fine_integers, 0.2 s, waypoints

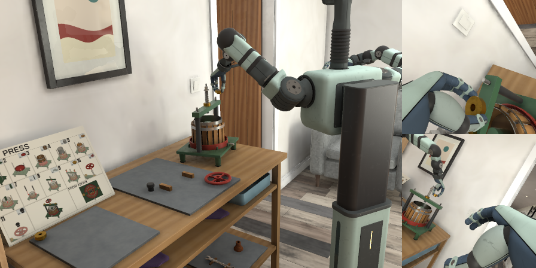R 429 -302 356, 6 67 -74, 60 57 56, 60, tips 12 3 105, 20 75 105, 6 76 105, -8 34 55. L 572 249 317, -1 1 -100, -96 -28 0, 27, tips 12 -18 104, 19 -56 105, 6 -59 105, -8 -36 47. Base. Camera -1009 984 643, 89 -35 -30, -38 -92 -5
42908,-30235,35614,-9078,-26318,-10412,6025,1219,280,10460,1975,7546,10524,565,7585,10527,-833,3368,5521,57212,24929,31733,-25107,18799,205,2702,1224,-1783,10434,1946,-5635,10514,587,-5854,10527,-827,-3567,4729,0,0,0

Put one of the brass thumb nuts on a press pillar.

42789,-30232,35669,-9069,-26329,-10422,6071,1227,250,10459,1973,7564,10523,563,7604,10528,-836,3367,5530,61443,24558,30930,-24987,18880,105,1247,1300,-3095,10139,1889,-4983,10342,551,-5254,10332,-822,-3492,4785,-10,-9,-4
